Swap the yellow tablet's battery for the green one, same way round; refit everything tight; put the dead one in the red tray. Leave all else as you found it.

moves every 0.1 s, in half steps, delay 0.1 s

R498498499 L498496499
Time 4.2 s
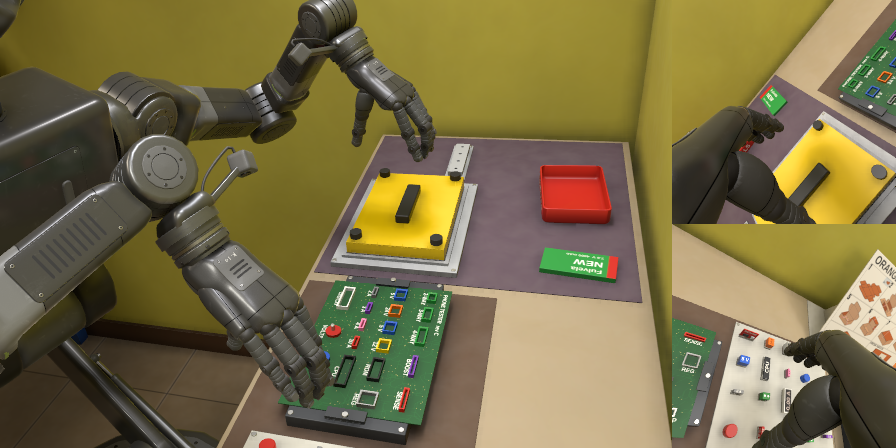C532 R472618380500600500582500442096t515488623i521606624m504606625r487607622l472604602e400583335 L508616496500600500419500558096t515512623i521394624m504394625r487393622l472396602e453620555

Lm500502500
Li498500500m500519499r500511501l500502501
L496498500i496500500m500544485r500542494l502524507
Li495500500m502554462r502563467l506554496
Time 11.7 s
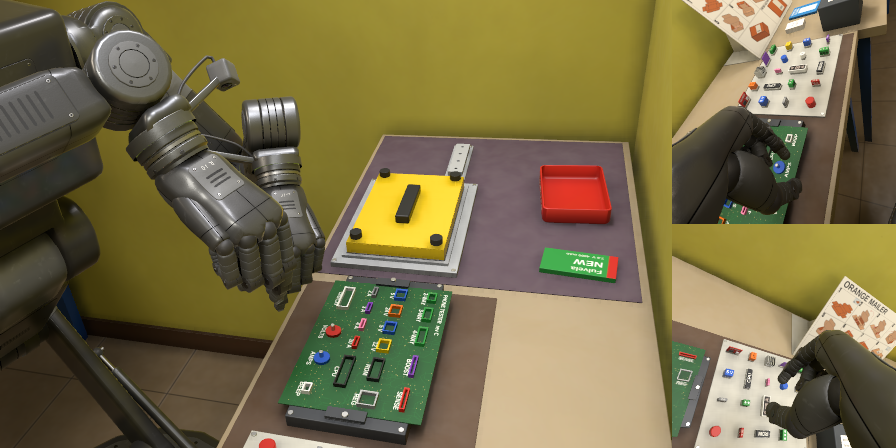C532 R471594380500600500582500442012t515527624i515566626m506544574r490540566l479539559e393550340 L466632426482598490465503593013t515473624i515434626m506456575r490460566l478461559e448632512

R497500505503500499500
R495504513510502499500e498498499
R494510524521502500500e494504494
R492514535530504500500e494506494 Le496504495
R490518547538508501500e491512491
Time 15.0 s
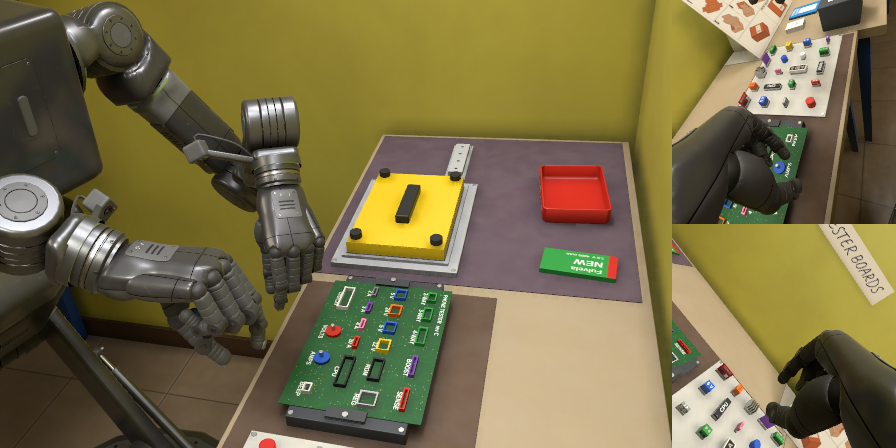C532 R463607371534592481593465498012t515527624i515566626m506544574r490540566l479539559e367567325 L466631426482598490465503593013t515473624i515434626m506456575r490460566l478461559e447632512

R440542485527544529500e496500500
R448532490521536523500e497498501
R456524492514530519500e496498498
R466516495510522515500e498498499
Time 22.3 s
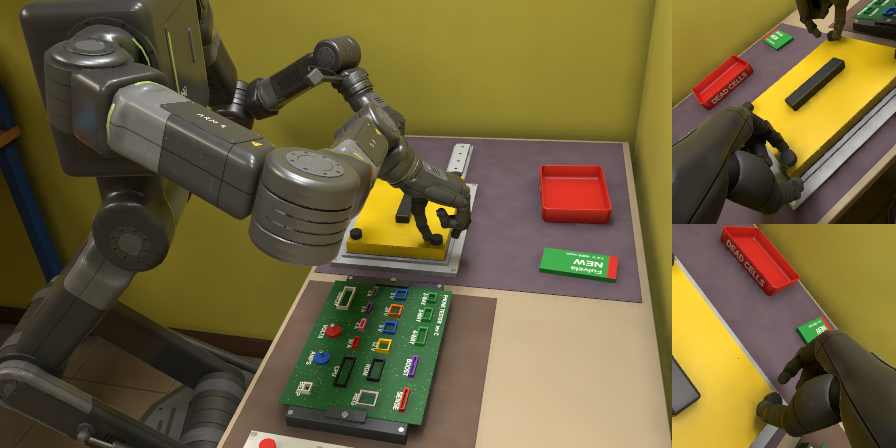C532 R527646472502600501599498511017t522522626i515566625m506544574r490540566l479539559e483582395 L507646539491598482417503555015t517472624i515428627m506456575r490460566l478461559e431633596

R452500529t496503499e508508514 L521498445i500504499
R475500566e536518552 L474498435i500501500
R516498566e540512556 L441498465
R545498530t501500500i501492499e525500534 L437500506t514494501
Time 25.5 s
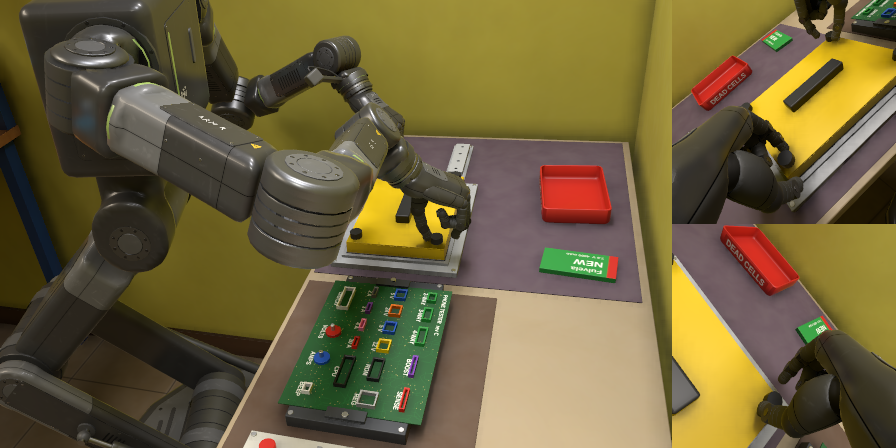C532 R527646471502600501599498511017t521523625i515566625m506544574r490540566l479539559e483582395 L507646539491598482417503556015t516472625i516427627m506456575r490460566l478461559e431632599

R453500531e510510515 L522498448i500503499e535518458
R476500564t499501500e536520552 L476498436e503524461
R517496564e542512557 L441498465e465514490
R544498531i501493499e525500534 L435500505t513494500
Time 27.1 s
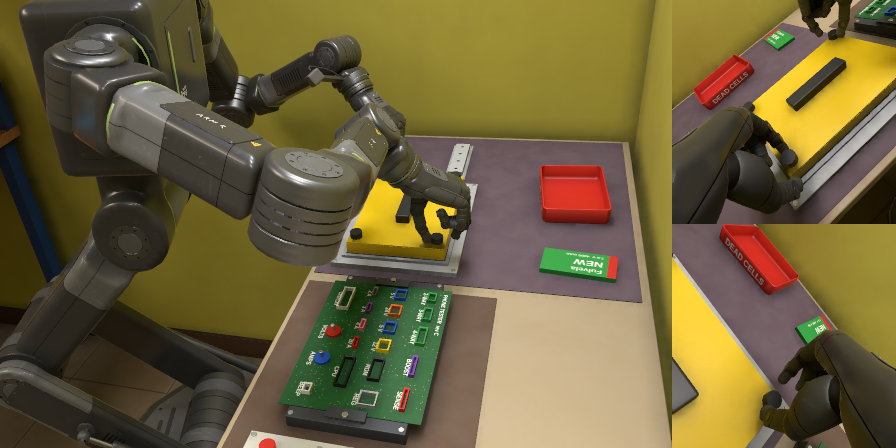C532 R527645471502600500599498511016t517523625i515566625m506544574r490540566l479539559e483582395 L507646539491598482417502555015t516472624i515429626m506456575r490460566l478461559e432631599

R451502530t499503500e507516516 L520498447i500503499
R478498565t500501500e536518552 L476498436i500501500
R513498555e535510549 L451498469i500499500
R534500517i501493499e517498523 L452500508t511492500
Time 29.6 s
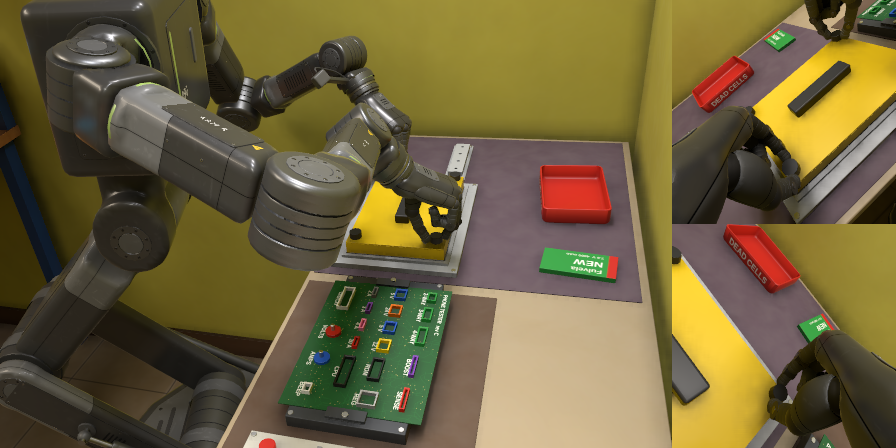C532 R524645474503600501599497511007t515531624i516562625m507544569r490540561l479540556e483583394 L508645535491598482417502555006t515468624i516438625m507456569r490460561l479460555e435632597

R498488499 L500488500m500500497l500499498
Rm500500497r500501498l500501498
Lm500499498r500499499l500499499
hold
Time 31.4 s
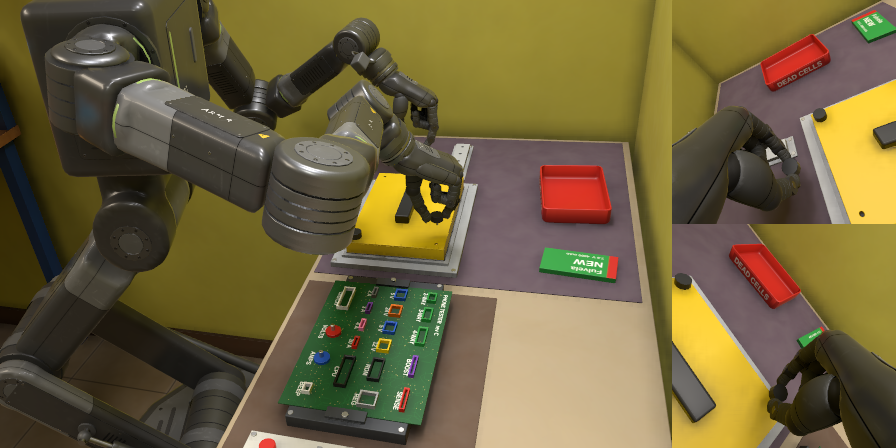C532 R525639480502600501599497514007t515531624i516562625m507544565r489543557l478541552e486580398 L526639545500598480401503512007t515468624i516437625m507455565r490458558l478459552e443633592

R507496545498494499500 L571508574500478500500e526488503
R506496542500494500500 L577508584501480498500e531484510
R507496538501494498500 L572510581501482498500
R503498531 L561516568501484498500
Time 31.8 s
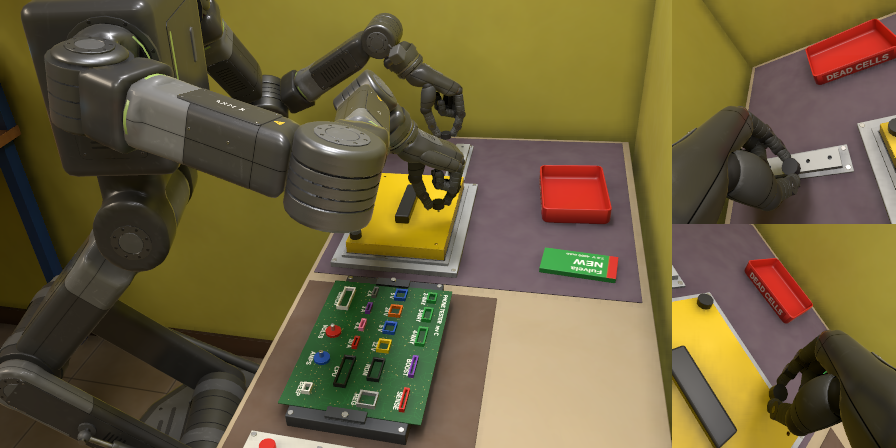C532 R527638489502600500598498518007t515531624i516562625m507544565r489543557l478541552e490580405 L542641561503598480400503496007t515468624i516437625m507455565r490458558l478459552e449631592

R503496524500496500500 L545520550501488498500
R500498516 L523524529
R500496509 L508518511
R498498504 L498512499
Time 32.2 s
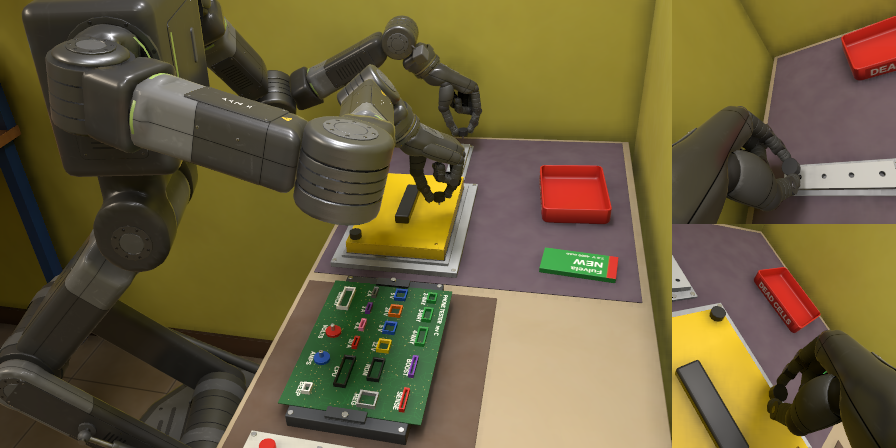C532 R528638494502600500598498521007t515531624i516562625m507544565r489543557l478541552e493580410 L550646570505598480401503489007t515468624i516437625m507455565r490458558l478459552e453629593

hold
hold
L499496497500498500500
hold
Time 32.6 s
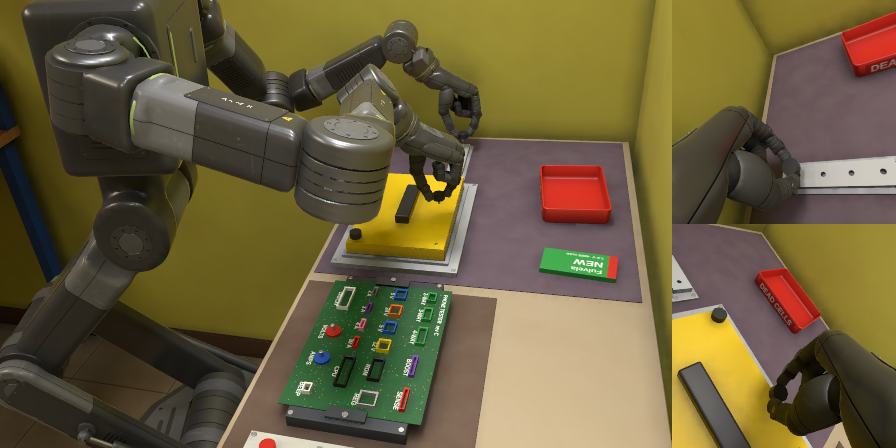C532 R528638494502600500598498521007t515531624i516562625m507544565r489543557l478541552e493580410 L550647570505598480401503489007t515468624i516437625m507455565r490458558l478459552e452629593

L498496499
Lt502494499i500506499r499499499
hold
R497498496
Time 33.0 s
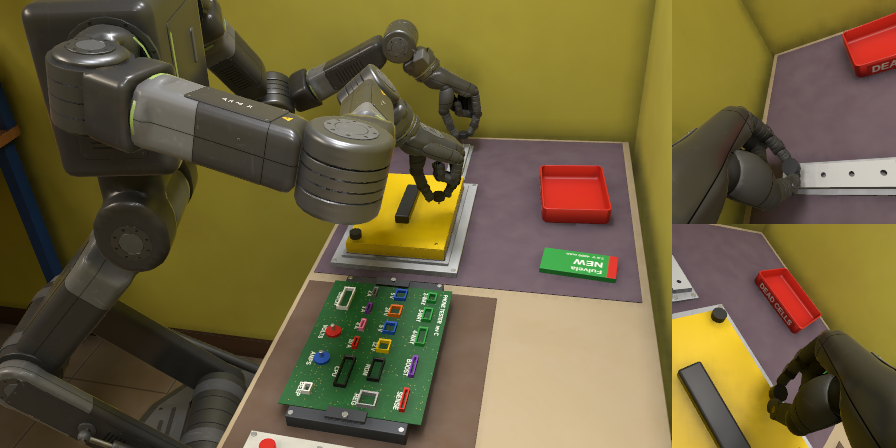C532 R528638494502600500598498521007t515531624i516562625m507544565r489543557l478541552e493581410 L550647570505598480401503489007t516468624i515437625m507455565r490458558l478459552e452629592

hold
hold
hold
L498504499503500499500
L497510501
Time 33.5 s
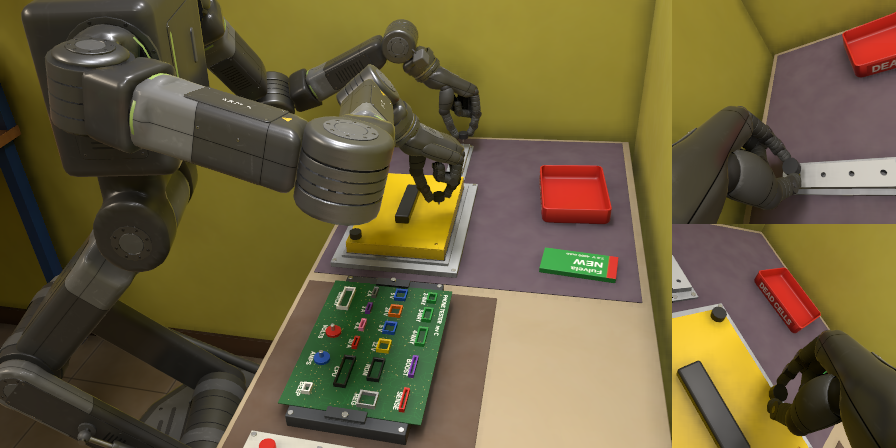C532 R528638494502600500598498521007t515531624i516562625m507544565r489543557l478541552e493581410 L550647570505598480401503489007t516468624i515437625m507455565r490458557l478459552e452629592

L496516500504500497500
L497516501
L496514500
L498510499t500494498
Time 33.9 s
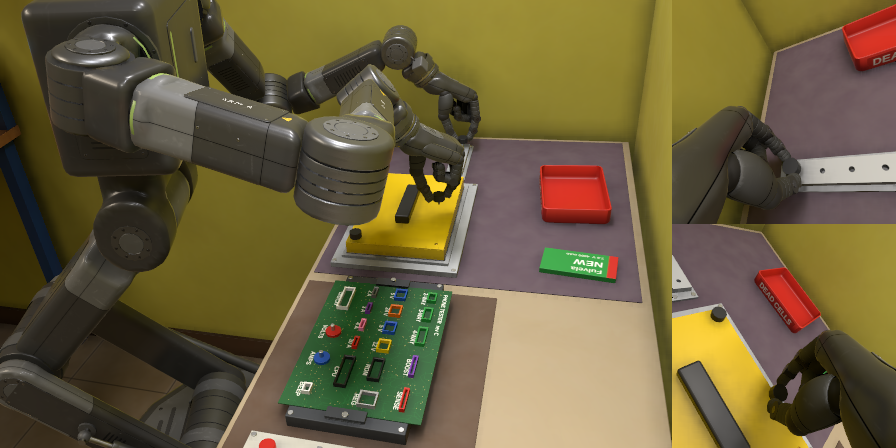C532 R528638494502600500598498521007t515531624i516562625m507544565r489543557l478541552e493581410 L550650570506598482401504489007t516468624i515437625m507455565r490458557l478459552e450630592

hold
hold
hold
L498496499t500497499i501503499
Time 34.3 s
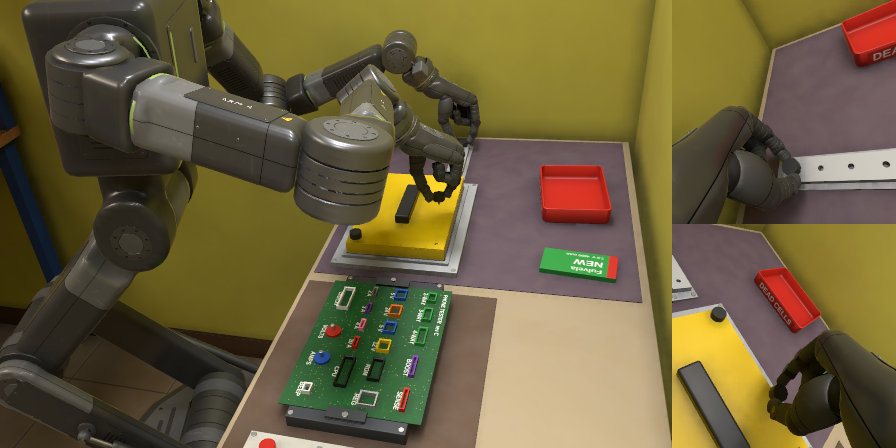C532 R528638494502600500598498521007t515531624i516562625m507544565r489543557l478541552e493581410 L550652570506598482401504489007t516468624i515437625m507455565r490458557l478459552e450631592

L498494499t500500501i500501500
Lt500501500i500499500
L498492499t500501500i499498500
L498488499t500502500i500498500
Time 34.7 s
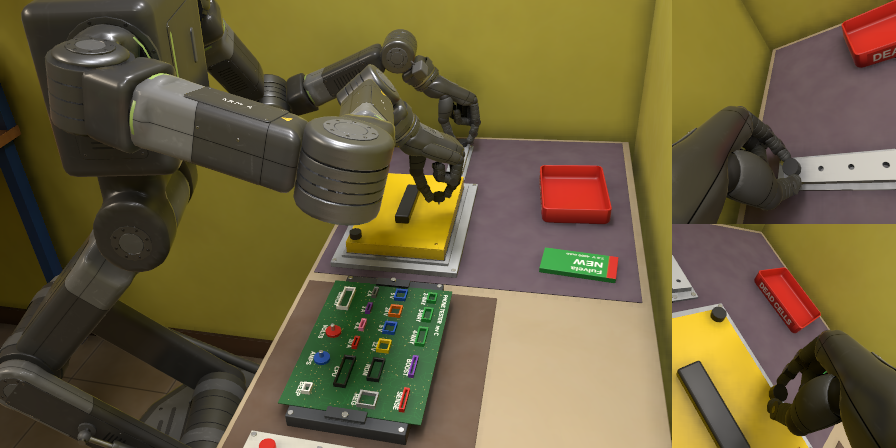C532 R528638494502600500598498521007t515531624i516562625m507544565r489543557l478541552e493581410 L550651570506598482401504489008t516469625i515436626m507455565r490458557l478459552e450631592

R499498502 L498482499t500503500i500497500
R503498515 L496474498t500505500i500497500m500500502r500500502l500500502
R509498533500498500500 L491468500501502498500m500499504l501502503
R518498562500496500500e522500560 L465466501500506496500m500501506r501503504l500501503
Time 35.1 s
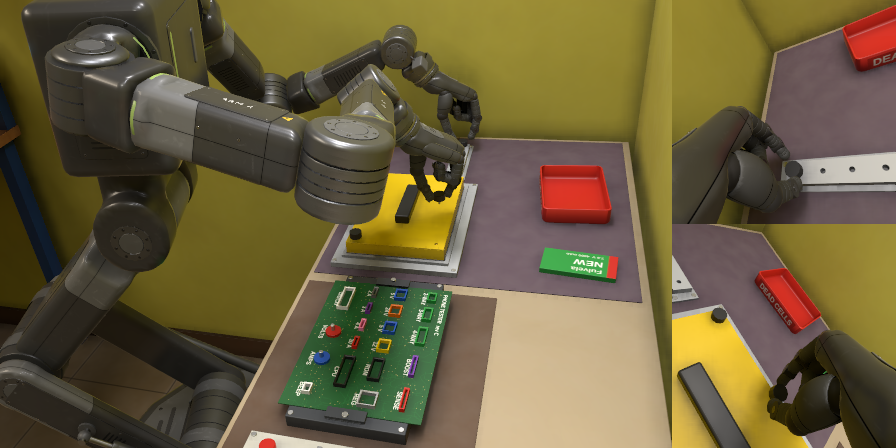C532 R528638495502600500598498521007t515531624i516562625m507544565r489543557l478541552e493581411 L549648570506598482401504489013t516472625i515433626m507455565r490458558l478459553e451630593

R525498587501496498500e527500583 L437468502498510495500m500500504r500502504
R528496602501496498500e527502597 L407474503498514492500r500500502l500500502
R530498603500496500500e519504602 L390484505499516490500m499500502r500500502
R530498603500494500500e514504603 L379490504499518490500t499500500r500500502l500500502
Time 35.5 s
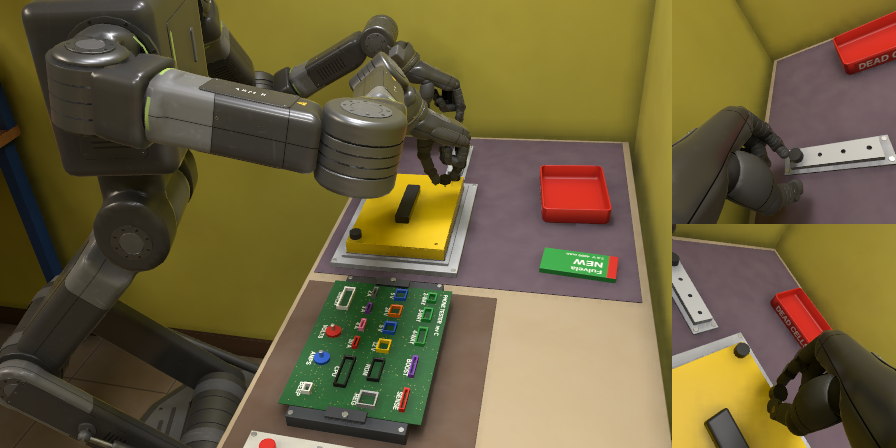C532 R533639511502600500597498523007t515531624i516562625m507544565r489543557l478541552e498581426 L539642571509598482400508495016t516474624i515432626m507455570r490460562l478460556e441630598

R528500602501492498500e506502601 L380490502499518490500m500500502r500500502
R527506600501486498500e497518597 L381492501499518490500m500500502r500500502l501500502
R527508597501482498500e487526593 L387490502499516490500r500500502l501500501
R524514593501480498500 L408494502499514493500
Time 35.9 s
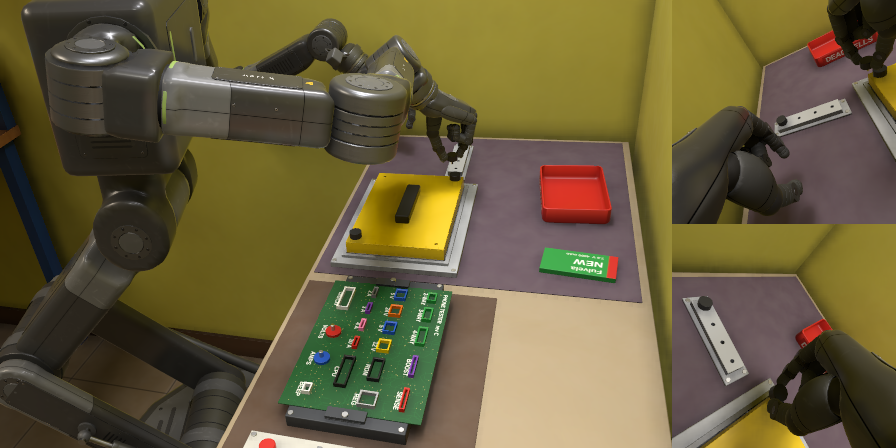C532 R540639533502600500596498529007t515531624i516562625m507544565r489543557l478541552e499582447 L515640572515597480402516507016t515474624i515432626m506456573r490460565l478460558e415628604

R523514590501478498500 L436494501498510495500m500501501l500501501
R519520572501482498500 L468498500
R513526546503488499500
R507524520
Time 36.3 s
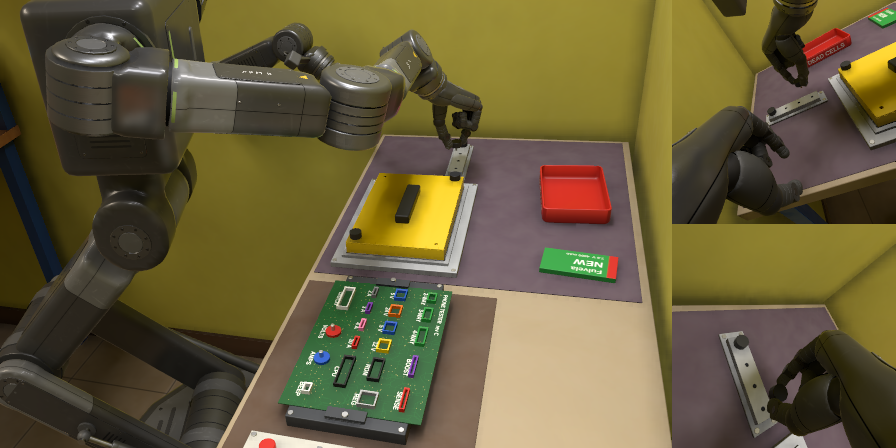C532 R544643551502600500591498542007t515531624i516562625m507544565r489543557l478541552e495585465 L500640572517596478403521514015t515474624i515432626m506457574r490460566l478461559e397623604

R504518505501498498500 L502498496
R501508498
hold
hold
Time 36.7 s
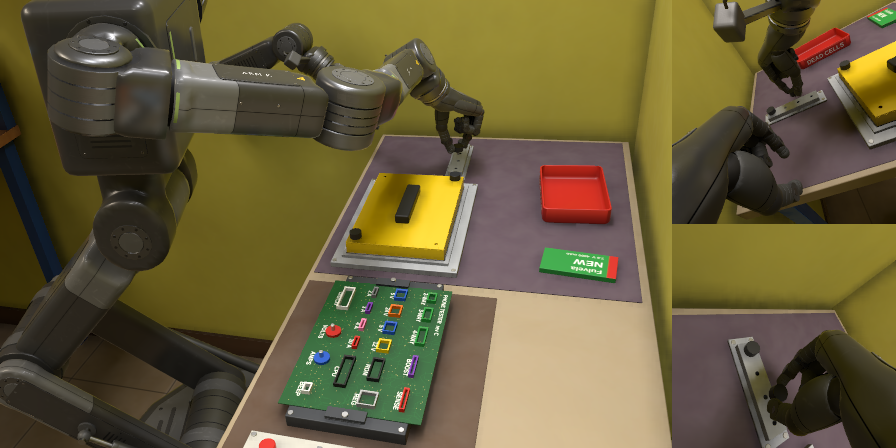C532 R545647554503600501590497544007t515531624i516562625m507544565r489543557l478541552e494587469 L501640572517596478403520514015t515474624i515432626m506457574r490460566l478461560e397623604

hold
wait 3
R501498498 L500500496
hold
hold
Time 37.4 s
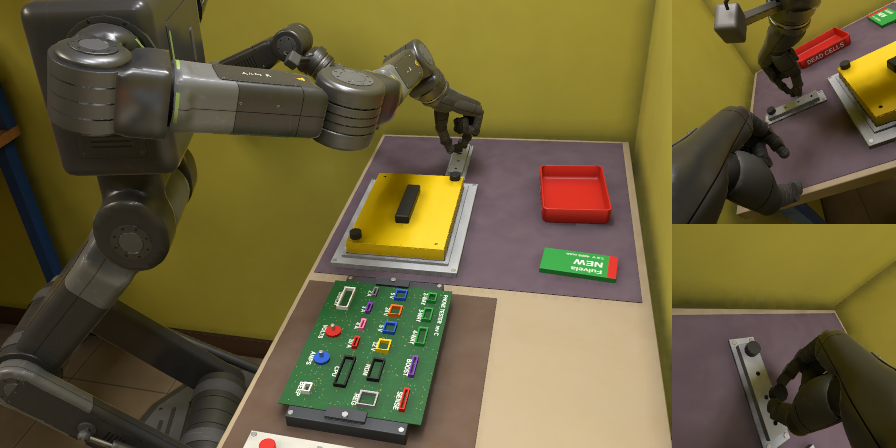C532 R545647554503600501590497544007t515531624i516562625m507544565r489543557l478541552e494588469 L501640572517596478403520514015t515474624i515432626m506457574r490460566l478461560e397623604

hold
R499504497
R500512500
R500518500501500498500
R500518500
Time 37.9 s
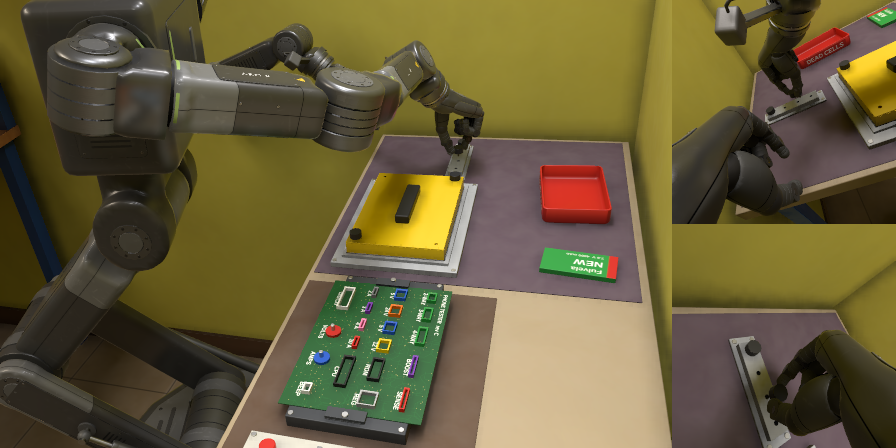C532 R545648554503600501590497544007t515531624i516562625m507544565r489543557l478541552e493588469 L501640572517596478403520514015t515474624i515432626m506457574r490460566l478461560e397623604

R498516499
R498510499
hold
hold
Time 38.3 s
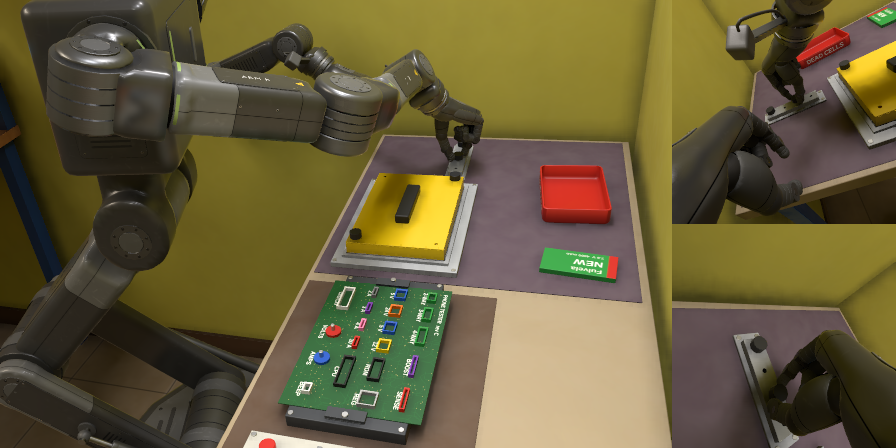C532 R545651554504600501589496545007t515531624i516562625m507544565r489543557l478541552e492590470 L501640572517596478403520514015t515474624i515432626m506457574r490460566l478461560e397623604

hold
Rt500504499i500497499
R499496497t499500500i500499500
Rt500499500i500501500
R501494498t500498500i500501500
R501490498t500498500i500502500
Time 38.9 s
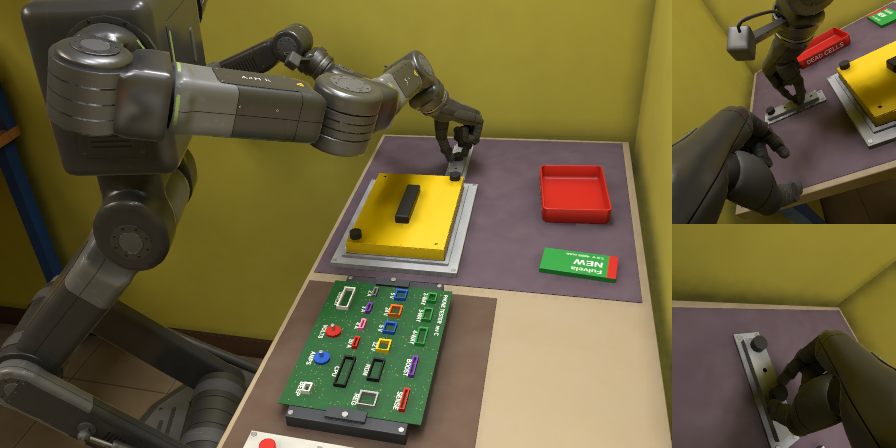C532 R545651554504600501590496544008t515530624i515563625m507544565r489543557l478541552e493590469 L501640572517596478403520514015t515474624i515432626m506457574r490460566l478461560e397623604

R501482498t500497500i500503500
R499476497t500497500i500503500m500500502r500499502l500499501
R498470495498500499500i500503500m500499505l500500503
R494464481496504498500m500500504r501497504l501498505e513476484
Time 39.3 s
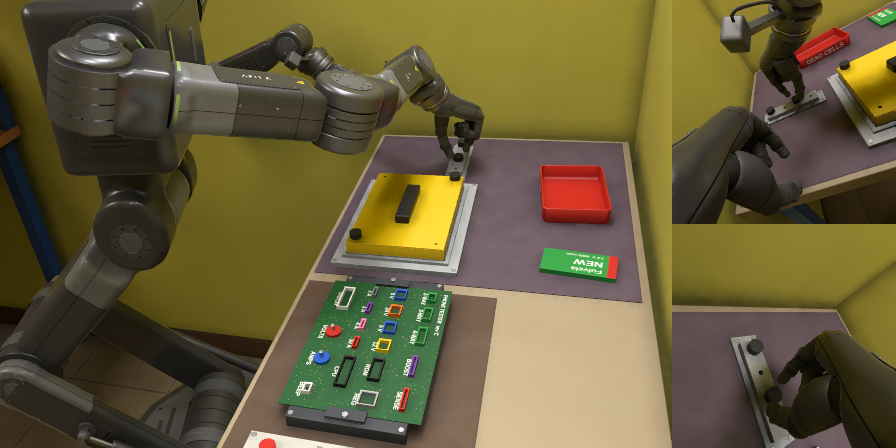C532 R545648554504600501589496544013t515527624i515566625m507544565r490542558l478541553e493589469 L501640572517596478403520514015t515474624i515432626m506457574r490460566l478461560e397623604

R490458460494510499500m500501504r501497504l500499503
R483464431489516496500t500499500m499501504
R474476410486522497500m500500502r500500502l500500502
R466486399484524496500m500500502r499501503l501499503
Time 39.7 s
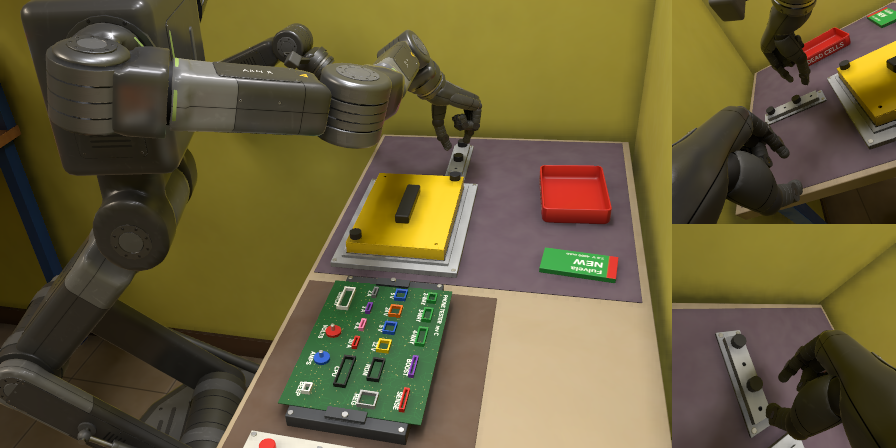C532 R543641547505600496592496539015t515526624i515568625m506544571r491539562l478540557e497584462 L501640572517596478403520514015t515474624i515432626m506457574r490460566l478461560e397623604

R460490403486522497500m500500502
R448494412491518500500 L500498500
R437498420496514500500r500501501 L502498496
R428500424497512501500m500500501 L511498483501504503500e522508501
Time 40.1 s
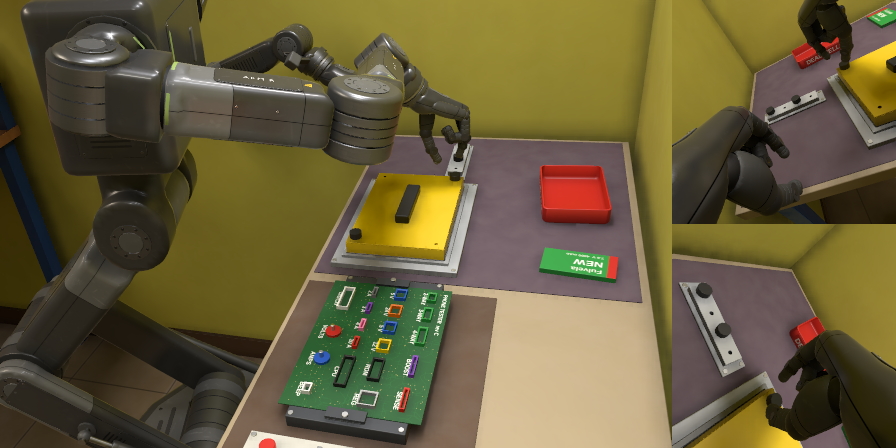C532 R536639528507599487597497525015t515526624i515568625m506544573r490540565l479539560e499584448 L501640572517596478403520514015t515474624i515432626m506457574r490460566l478461560e397623604

R425502424497510501500 L524498465503510504500e547514505
R424504426499510502500 L542498441503516506500e584518510
R426504427499510502500 L556498419502522508500e612520504
R426504427499510502500 L564498405504524509500e630522492
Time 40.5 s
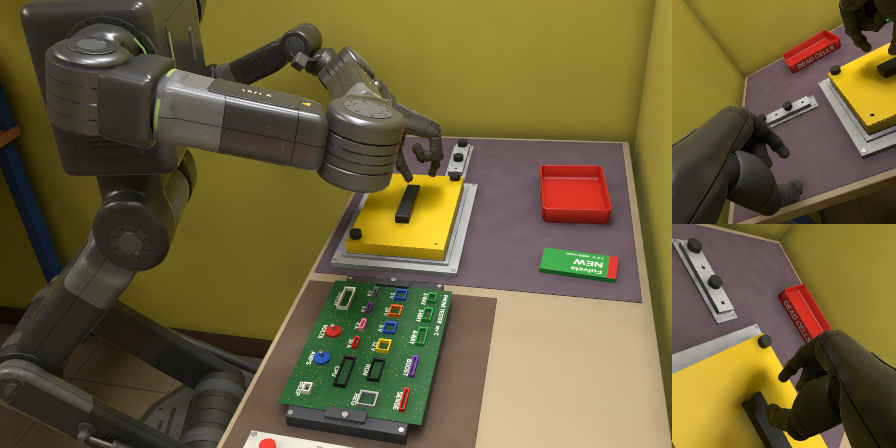C532 R521639512506599486598496518015t515526624i515568625m506544574r490540566l479539560e498587435 L505640566513597478404518520015t515474624i515432626m506457574r490460566l478461560e407626605

R426504427499510502500 L565498403504524509500e632520477
R423506428499510502500 L566498401504526509500e630516462
R428504433499510502500 L565496403502526508500
R438514443499508502500 L566498401502526508500
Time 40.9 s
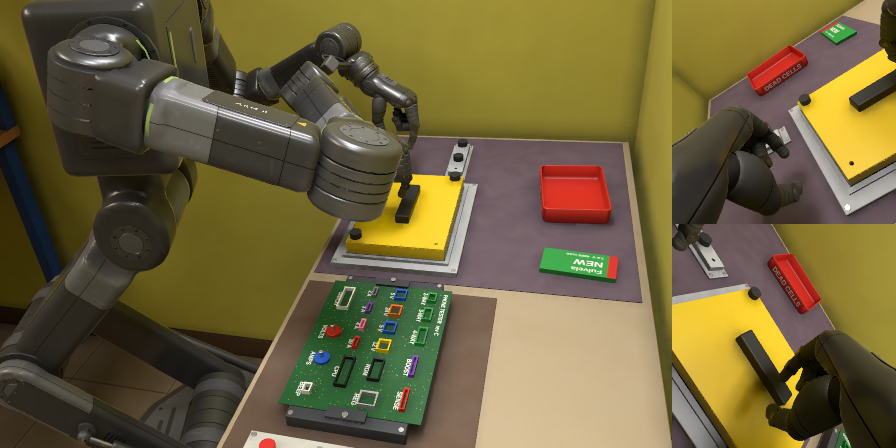C532 R506640498505599486599496511015t515526624i515568625m506544574r490540566l479539560e495590424 L518640547503598479407510537015t515474624i515432626m506457574r490460566l478461560e433630601

R455524457499506502500 L564500405502524508500
R476528478 L555508416503520506500
R491524491 L542516436502516505500
L522524464501510503500
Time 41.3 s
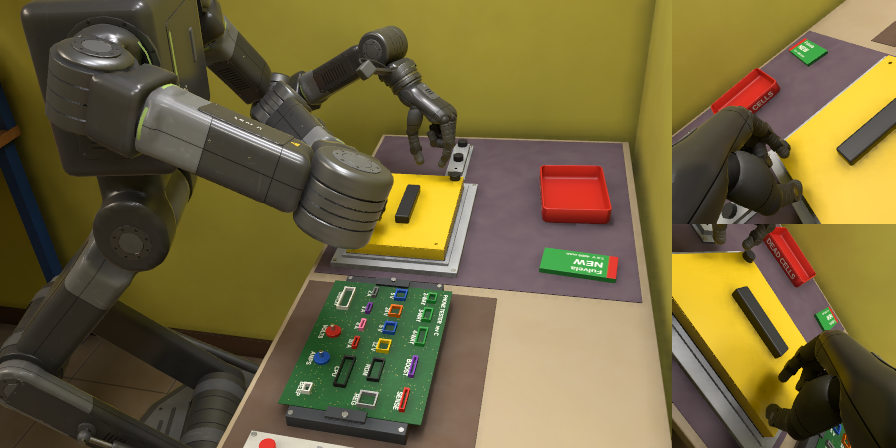C532 R497644489504599485600497506015t515526624i515568625m506544574r490540566l479539560e491594418 L530641528493598482415504552015t515474624i515432626m506457574r490460566l478461560e456629589

R497504501 L508524486
L499516497
hold
hold
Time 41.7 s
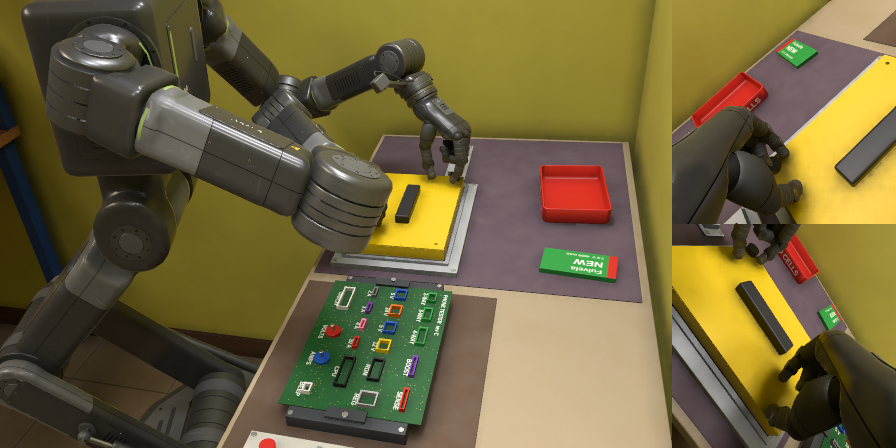C532 R496646489504599485600497506015t515526624i515568625m506544574r490540566l479539560e491595418 L534646523490598482417502556015t515474624i515432626m506457574r490460566l478461560e459630585

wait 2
R498498499
R497498501 L497496501
hold
L499496502
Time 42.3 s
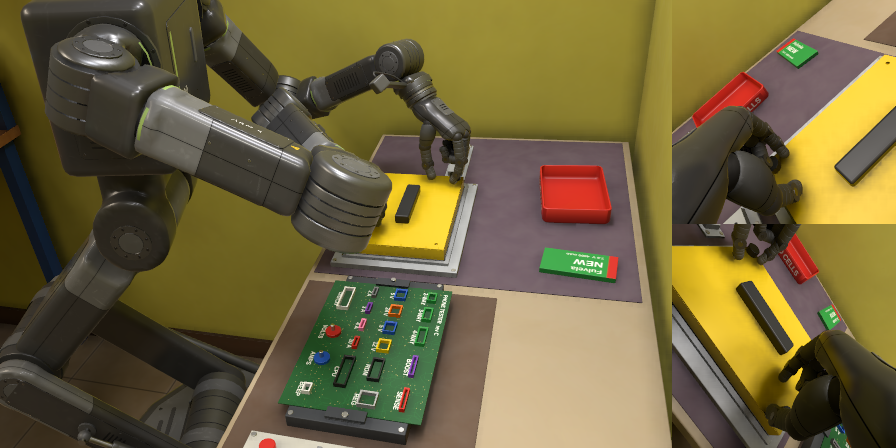C532 R496646489504599485600497506015t515526624i515568625m506544574r490540566l479539560e491595418 L533646523491598482417502556015t515474624i515432626m506457574r490460566l478461560e459630585

hold
hold
L498498499
R500498479t501501500i500499500e498488478 L509498516t500497499i500503499
R502498442t501506499i500495499m500500498r500500499l500500498e484478438 L529498546t501492498i501508498m500500498r500500498l501499498
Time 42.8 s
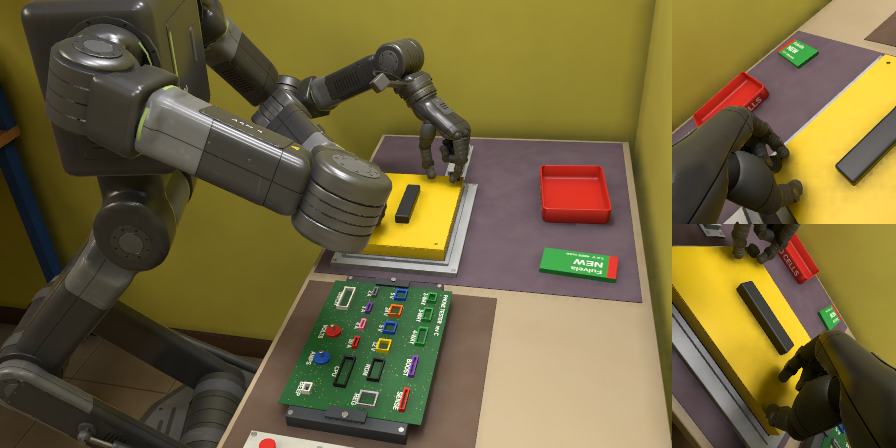C532 R496646489504599485600497506015t515526624i515568625m506544574r490540566l479539560e491595419 L534646524491598482417502556015t515474624i515432626m506457574r490460566l478461560e459630585

R486498431t500501500i499499500m499500500r501500500l501500500e477484430 L550498546t500498500i500502500m500499500r500501500l501500500
R457500449t492505499i500496499m500500499r500500499l500500499e480504462 L568498522t501496500i499507499m500500499r500500499l500500499
R453502499t491510498i501496499m500500497r500500497l501500498e498522517 L541500472t500497500i500512498m500500497r500500497l500500497
R466500554i501495499e518530571 L496498434t500503500i499500500m500500501r500500501l500500501
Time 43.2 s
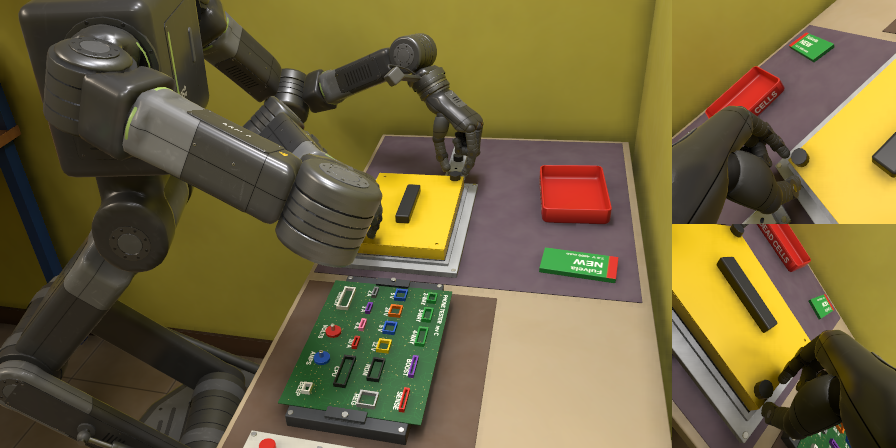C532 R493646479504599485600497506013t517527624i515566625m506544573r490540565l479539559e488593409 L542646530491598482417502556010t515470624i516434625m506456573r490460565l479461559e463627586

R502498567t499497501i499502501m500500502r500500502l500500501 L454500447i499496501r500500502
R534498555t499499501i501493499m500500503r500500502 L432500483t506502501r500500502l500500502
R547496498t500503499i501491498m500500499r500501499l500501499 L446502523t513497502
R533498440t500498500i500501500m500500501r500500501l500500501 L499498559t507498501
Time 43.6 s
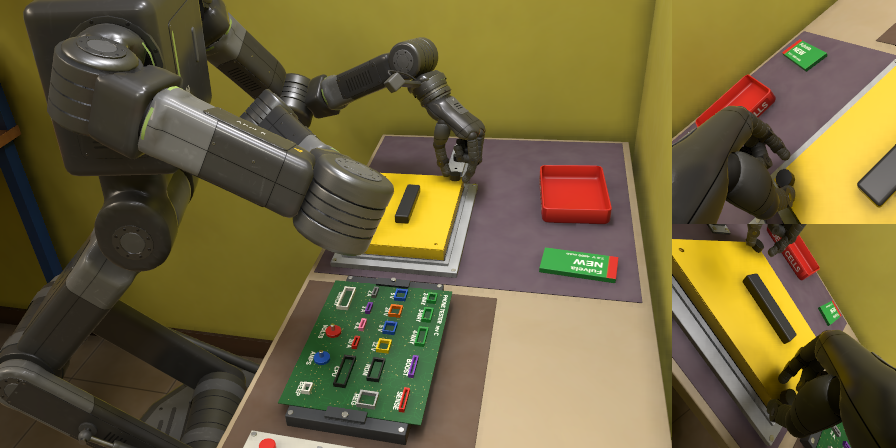C532 R492646489504599485600497506010t515530624i515566625m506543573r490540565l479539559e491596420 L537646522491598482417502556015t510475624i515434626m506457574r490460566l479461559e462629583

R498498428t500496501e475478425 L542498548t503499500
R461502447t494495501e481498460 L566500521t501500500i499506499
R451504494e498520515 L541500468i499508498
R463502550t495501500e518532571 L495498431i499502499
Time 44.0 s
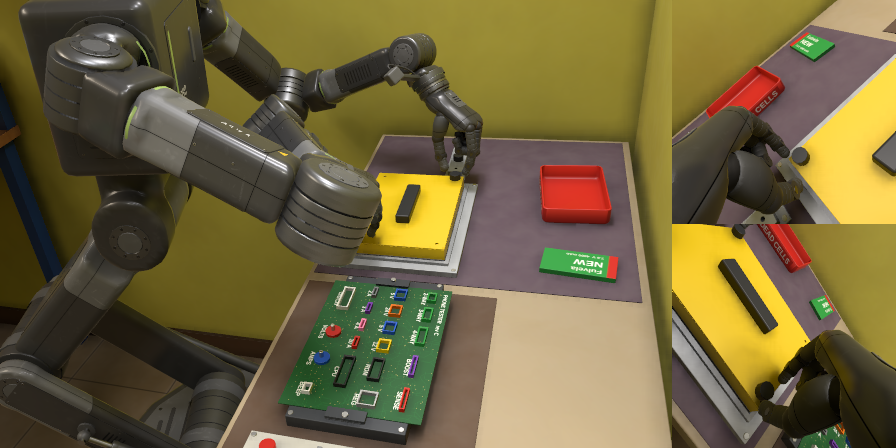C532 R493645479504599485600497506014t519526625i515566625m506543574r490540566l478539559e488593409 L542646530491598482417502556013t516473624i515432626m506456574r490460566l478461559e463626587

R501498569t497501500 L455496445
R536498552i501493499 L433498486t507496500i500499500
R549496495t500501500 L454498529t509491499
R535496441 L501498564t502497499
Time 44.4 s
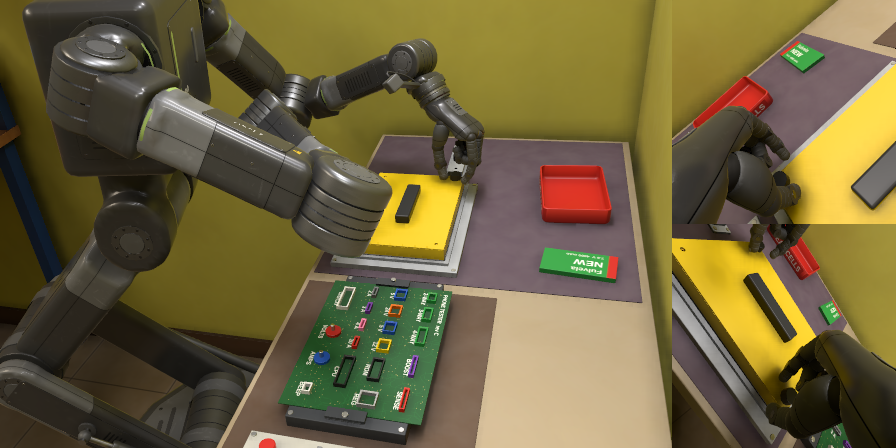C532 R492646489504599485600497506014t515527625i515568625m506543574r490540566l478539560e491597420 L537646521491598482417502556015t513475625i515434625m506456574r490460566l478461559e462629583

R497498430e476480427 L542498548t501499500
R460500448t495503499e483498461 L568500522
R450500504t495505499e501518519 L542500469i500509499
R462500557e517532573 L496498436i500502500
